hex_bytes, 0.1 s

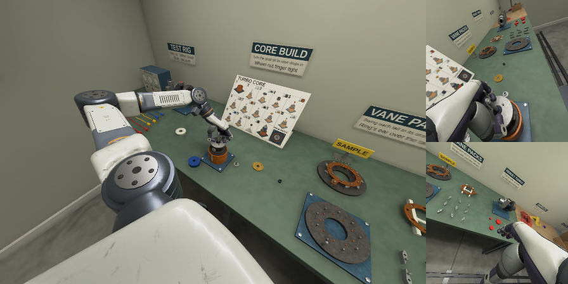R 530 250 -362, 0 100 0, 84 0 54, 96, tips 15 -12 123, 21 106 124, 4 106 125, -13 107 122, -28 104 102. L 28 453 474, -3 97 -24, -99 0 13, 17, tips 17 -24 106, 17 -70 108, 7 -44 73, -10 -41 64, -22 -39 59. Base. Head 57 43. Camera 1425, 0 69 73, 100 0 0

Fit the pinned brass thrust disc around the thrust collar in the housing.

800800800800800800000800800800800800800800800800800800800800800800800800800800800800D0E8008008008008008008008008008008008007FE80080F800800800800800
